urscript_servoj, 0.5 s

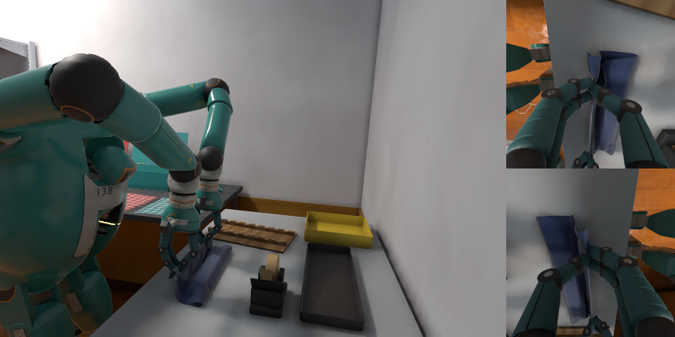R joints 104 49 -105 115 94 -60 -95, 368 -102 61, -7 0 -100, -100 4 7, 0, tips 0 -8 146, 12 3 147, -12 3 147. L joints 114 42 -118 112 -79 49 80, 375 86 56, -5 0 -100, 100 -4 -5, 0, tips 0 7 146, 12 -5 147, -12 -4 147. Torso joints 476. Base. Camera 640 -789 420, -15 98 -17, 99 15 5
servoj([1.8166, 0.8499, -1.8400, 1.9988, 1.6410, -1.0501, -1.6553]) # right
rq_move(255) # right
set_thumb([0.000, -0.008, 0.146]) # right
set_index([0.012, 0.003, 0.147]) # right
set_middle([-0.012, 0.003, 0.147]) # right
servoj([1.9937, 0.7280, -2.0565, 1.9501, -1.3813, 0.8544, 1.3950]) # left
rq_move(255) # left
set_thumb([0.000, 0.007, 0.146]) # left
set_index([0.012, -0.005, 0.147]) # left
set_middle([-0.012, -0.004, 0.147]) # left
set_torso([0.476])
set_base([0.000, 0.000, 0.0000])

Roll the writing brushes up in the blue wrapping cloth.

servoj([1.7822, 0.8179, -1.7975, 1.7863, 1.8734, -1.1429, -1.9159]) # right
set_thumb([0.000, 0.009, 0.137]) # right
set_index([0.012, -0.010, 0.140]) # right
set_middle([-0.012, -0.010, 0.141]) # right
servoj([1.9130, 0.7223, -1.9754, 1.7448, -1.1524, 1.0072, 1.1208]) # left
set_thumb([0.000, -0.011, 0.136]) # left
set_index([0.012, 0.008, 0.140]) # left
set_middle([-0.012, 0.011, 0.140]) # left
